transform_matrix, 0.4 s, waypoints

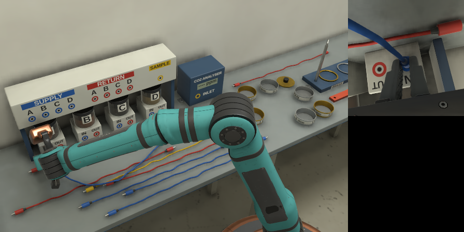R 554 706 43, 80 10 -60, -13 99 0, 12. Camera -465 634 1056, 69 -28 -67, -37 -93 1
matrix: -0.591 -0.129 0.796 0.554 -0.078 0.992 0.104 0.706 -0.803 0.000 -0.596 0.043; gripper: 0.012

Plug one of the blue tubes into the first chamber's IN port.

matrix: -0.580 -0.131 0.804 0.563 -0.073 0.991 0.109 0.706 -0.812 0.005 -0.584 0.042; gripper: 0.000
